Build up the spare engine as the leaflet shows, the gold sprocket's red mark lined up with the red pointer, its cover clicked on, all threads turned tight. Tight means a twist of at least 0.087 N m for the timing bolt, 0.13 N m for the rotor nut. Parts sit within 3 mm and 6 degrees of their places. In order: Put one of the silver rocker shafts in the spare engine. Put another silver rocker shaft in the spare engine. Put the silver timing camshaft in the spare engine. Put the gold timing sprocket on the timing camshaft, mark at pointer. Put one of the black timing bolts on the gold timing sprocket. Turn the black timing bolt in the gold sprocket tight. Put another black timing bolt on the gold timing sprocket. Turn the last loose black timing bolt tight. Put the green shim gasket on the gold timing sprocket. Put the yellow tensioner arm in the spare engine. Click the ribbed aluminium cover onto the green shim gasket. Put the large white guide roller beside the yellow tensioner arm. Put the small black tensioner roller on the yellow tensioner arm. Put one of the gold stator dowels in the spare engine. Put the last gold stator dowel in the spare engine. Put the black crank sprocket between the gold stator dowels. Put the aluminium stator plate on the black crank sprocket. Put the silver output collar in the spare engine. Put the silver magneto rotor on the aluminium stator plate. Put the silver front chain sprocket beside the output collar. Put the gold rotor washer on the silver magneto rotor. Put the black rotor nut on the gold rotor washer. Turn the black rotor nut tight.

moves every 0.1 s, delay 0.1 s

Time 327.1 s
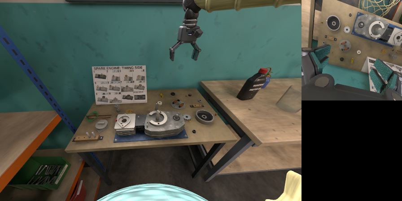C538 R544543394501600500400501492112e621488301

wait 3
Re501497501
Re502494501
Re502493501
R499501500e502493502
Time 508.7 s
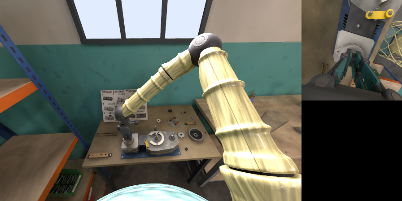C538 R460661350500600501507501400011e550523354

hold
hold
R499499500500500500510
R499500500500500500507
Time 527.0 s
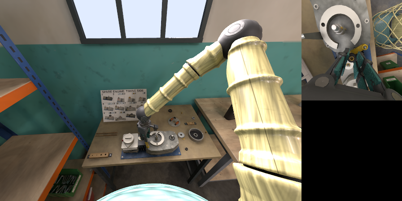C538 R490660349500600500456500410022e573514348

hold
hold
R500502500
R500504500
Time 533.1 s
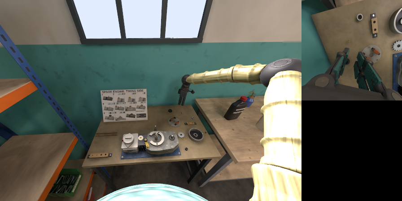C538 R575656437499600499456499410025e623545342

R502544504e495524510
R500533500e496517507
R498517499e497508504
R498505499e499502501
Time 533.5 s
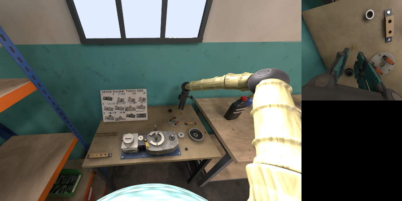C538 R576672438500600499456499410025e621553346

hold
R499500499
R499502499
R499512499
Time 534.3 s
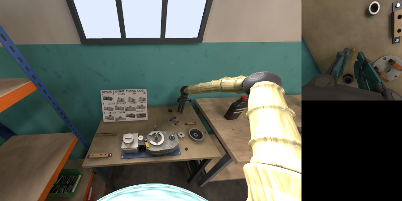C538 R576681438500600499456499410025e619557348

hold
hold
R499499500501500500475
hold
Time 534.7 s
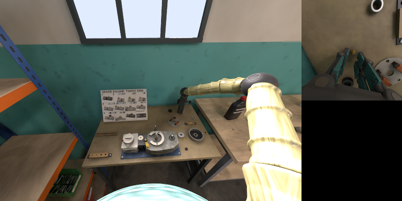C538 R576683438500600500456500410025e619558348

hold
hold
hold
hold
R500485499e504494497
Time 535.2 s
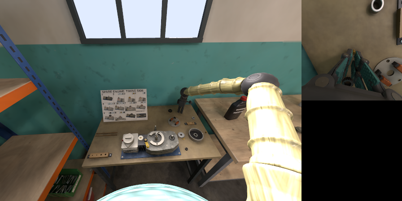C538 R576683438500600500456500410009e619558348

R499470499e507486493
R498456498e507478491
R497449496e507472488
R495445494e507470487
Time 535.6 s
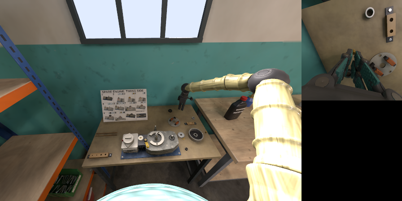C538 R575666437500600501456501410009e623549343

R493446490e506470486
R489448485e506471485
R484452480e506472484
R478461472e505473484
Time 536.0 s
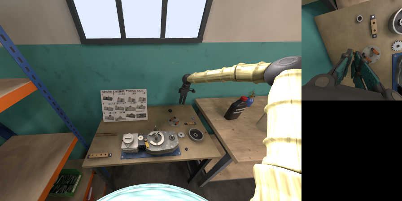C538 R571644431500600501456501410009e626536336

R473471464e504475485
R469484459e503480487
R468494456e501484490
R467500455e499486493
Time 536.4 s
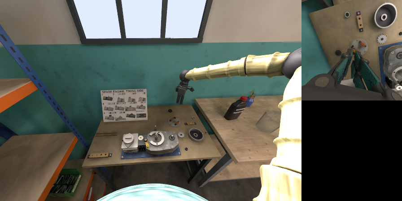C538 R559636415500600501456501410009e627526330

R466500455e497486494
R466500455e494486496
R466500455e493487497
R466500455e491487498
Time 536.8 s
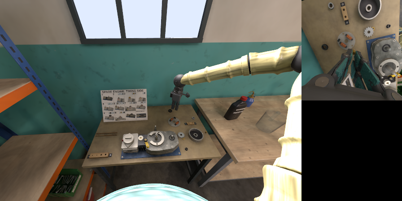C538 R544636395500600501456501410009e625520328

R467500455e488486499
R467500455e486486500
R466500455e484486502
R466500455e482487503
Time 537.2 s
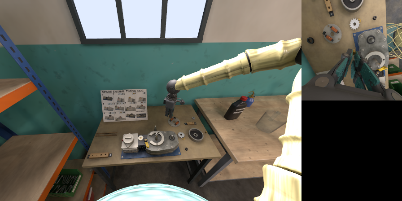C538 R530636376500600501456501410009e619513328

R467500456e479486504
R467502456e476487505
R467505456e472488507
R468513458e467492512
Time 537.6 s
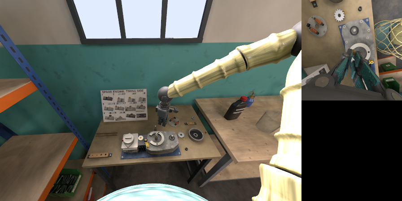C538 R516637357500600501456501410009e608506330

R472523462e463498517
R479537472e463508523
R487546483e466517527
R494543491e474520524
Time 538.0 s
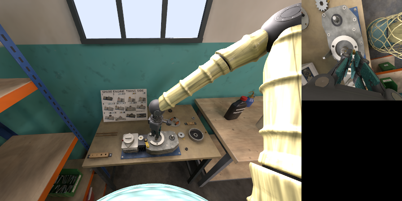C538 R507651344500600500456500410009e592509339

R498533497e484517517
R500517499
R500505500
hold
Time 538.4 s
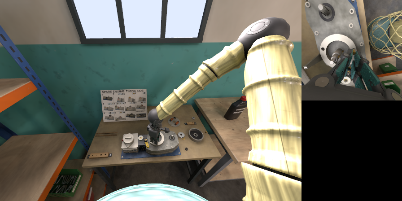C538 R507660343500600500456500410009e588513344

hold
hold
hold
R500502499
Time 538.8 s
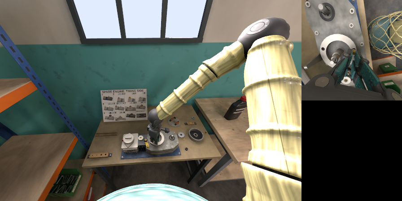C538 R507660343500600500456500410009e588513344

R499504500500499501500
R499505500
R500506500
R500500500
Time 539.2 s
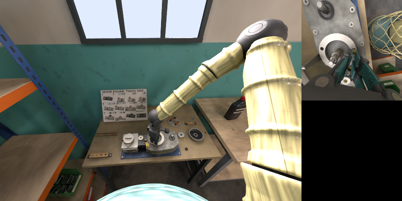C538 R506662344499600500457500410009e587514345

hold
hold
hold
hold
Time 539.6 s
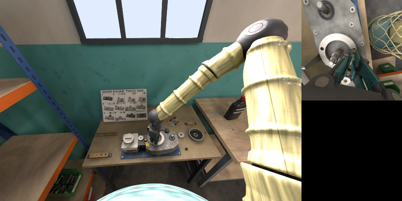C538 R506661343499600500457500410009e587514344

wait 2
R500500499
R501501499500501500500
R500503499
R500505500
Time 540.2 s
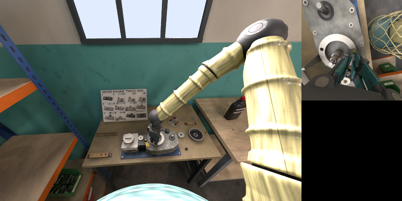C538 R507662343499600500456500410009e587514345

R499506500
R499506500
R499505500
R499503500
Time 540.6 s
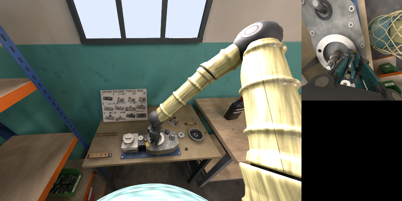C538 R507664343499600500456500410009e586515346

R499503500
hold
hold
R499501500500500501510
R499500500500500501508
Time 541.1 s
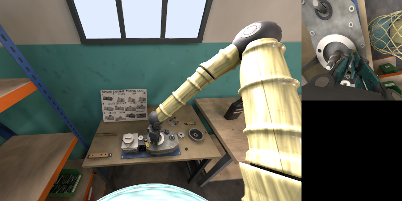C538 R507664343500600500456500410009e586515346

hold
hold
hold
hold
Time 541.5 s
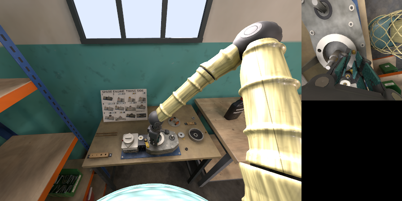C538 R507664343499600500456499410017e586515346

hold
R500485500e508492493
R500469499e515483484
R501455499e522476476
R506452501500501500509e527477473
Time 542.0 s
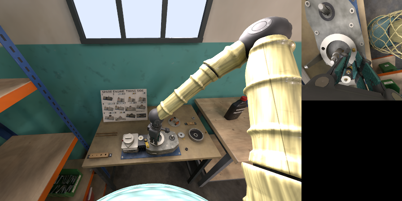C538 R507655343499600500456499410017e592509339

R524471509500504500500e536488476
R543496516500508499500e543502481
R553510519499510499500e545511484
R554513519499510500500e544513484
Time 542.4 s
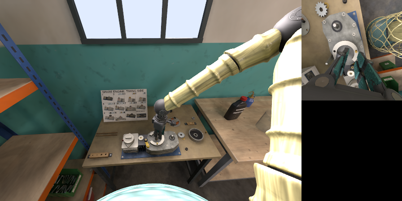C538 R519646348499600501449500414026e610508330

R553514518500510500500e541513483
R552515518501510499500e538514483
R552515519500510499500e536514482
R553515519500510499500e534514481
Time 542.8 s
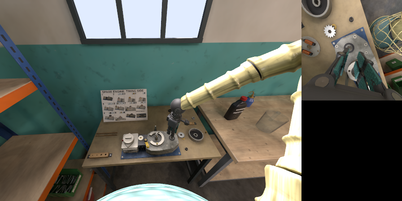C538 R542652356498600500437499422026e628514322

R553515519500509499500e532515481
R553514518500509498500e531515481
R553514519501510498500e528515482
R553515519501510499500e526515482
